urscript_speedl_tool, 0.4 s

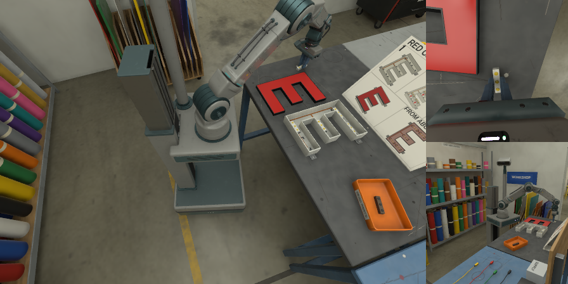R 442 726 884, 0 100 0, -49 0 87, 13. Base. Camera 749, -4 86 50, 100 5 0

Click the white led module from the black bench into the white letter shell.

speedl(in_tool([0.018, -0.023, -0.107, -0.02, 0.00, -0.23]), a=5)
rq_move(255)
set_base([0.000, 0.000, 0.000])
